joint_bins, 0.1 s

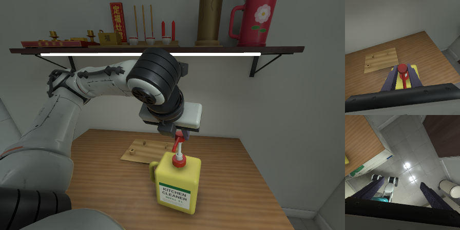R joints -23 135 49 99 -47 97 -140, 386 -269 1152, 0 0 -100, 0 -100 0, 128. L joints 129 63 -91 140 88 -108 99, 388 303 1103, 56 31 -77, 49 -87 0, 33. Torso joints 327. Base. Head 47 25. Camera 133 67 1330, 62 66 -42, 73 -69 0

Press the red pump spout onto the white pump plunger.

128 128 128 128 128 128 128 255 128 128 128 128 128 128 128 0 128 128 128 128 128 128
